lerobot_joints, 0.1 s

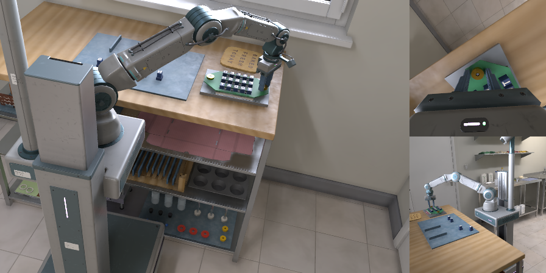R joints 54 58 11 54 -10 68 -107, 500 -518 49, 0 0 -100, -88 47 0, 37. Torso joints 499. Base. Camera -948 -419 971, 76 5 -65, 17 -98 11
{"j1.pos": 54.4, "j2.pos": 58.2, "j3.pos": 10.6, "j4.pos": 54.4, "j5.pos": -9.7, "j6.pos": 68.2, "j7.pos": -106.9, "grip.pos": 34, "t1.pos": 499.0, "forward.pos": 0.0, "left.pos": 0.0, "turn_left.pos": 0.0}

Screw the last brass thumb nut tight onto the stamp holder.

{"j1.pos": 54.4, "j2.pos": 58.2, "j3.pos": 10.7, "j4.pos": 54.4, "j5.pos": -9.8, "j6.pos": 68.2, "j7.pos": -107.7, "grip.pos": 34, "t1.pos": 499.0, "forward.pos": 0.0, "left.pos": 0.0, "turn_left.pos": 0.0}
